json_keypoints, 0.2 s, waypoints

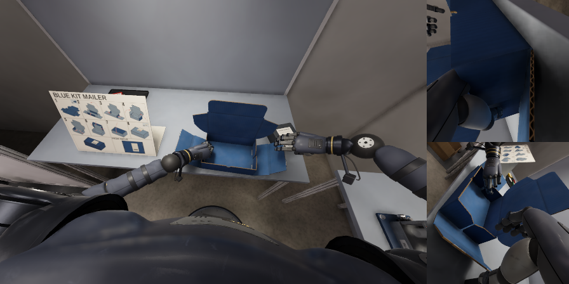R 435 -247 150, 33 22 -92, -2 97 23, 76, tips 15 2 125, 21 91 126, 4 96 125, -13 97 122, -28 98 106. L 464 106 40, 86 1 -51, -2 100 -2, 0, tips 8 -43 122, 23 -54 126, 8 -54 125, -10 -43 56, -22 -42 51. Base. Camera 114 10 669, 51 8 -85, 16 -99 0
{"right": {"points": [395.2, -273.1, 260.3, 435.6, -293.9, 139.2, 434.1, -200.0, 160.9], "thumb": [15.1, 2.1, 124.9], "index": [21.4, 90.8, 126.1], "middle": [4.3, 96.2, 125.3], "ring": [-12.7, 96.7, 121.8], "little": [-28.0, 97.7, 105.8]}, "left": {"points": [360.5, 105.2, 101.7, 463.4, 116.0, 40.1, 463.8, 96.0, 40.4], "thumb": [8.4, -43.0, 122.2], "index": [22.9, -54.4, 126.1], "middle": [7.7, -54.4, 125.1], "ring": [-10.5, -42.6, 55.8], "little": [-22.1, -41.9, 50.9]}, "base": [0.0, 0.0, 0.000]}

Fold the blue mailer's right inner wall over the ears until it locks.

{"right": {"points": [392.9, -350.4, 242.1, 439.3, -346.4, 126.2, 438.3, -280.9, 148.8], "thumb": [15.1, 12.1, 123.9], "index": [21.3, 77.4, 125.7], "middle": [4.3, 77.7, 125.3], "ring": [-12.6, 79.9, 121.9], "little": [-27.2, 80.2, 109.4]}, "left": {"points": [360.5, 107.5, 89.3, 464.4, 118.9, 29.5, 464.7, 98.9, 29.6], "thumb": [21.1, -79.6, 101.6], "index": [18.4, -32.6, 114.4], "middle": [4.1, -34.6, 114.3], "ring": [-9.8, -42.1, 56.2], "little": [-21.8, -41.9, 50.9]}}
